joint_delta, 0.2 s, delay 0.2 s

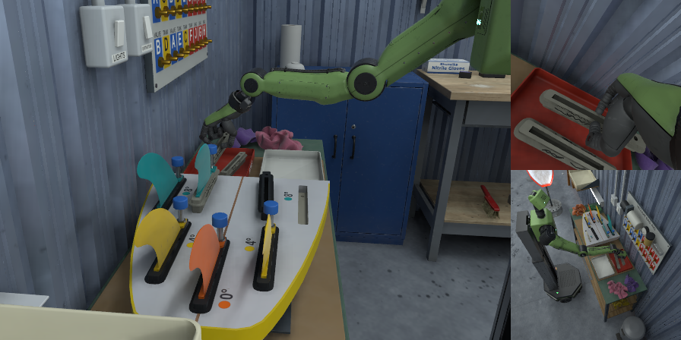R joints 43 4 47 -54 -1, 713 -214 74, 0 -6 -100, 100 -5 0, 6, tips 17 32 107, 18 61 108, 7 45 63, -10 43 55. Torso joints 778. Base. Camera 335 945 485, 21 -91 -36, -97 -23 1

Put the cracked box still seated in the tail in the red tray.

R507499447546502494t500509496i502490494m500500500r500500500 B500500500
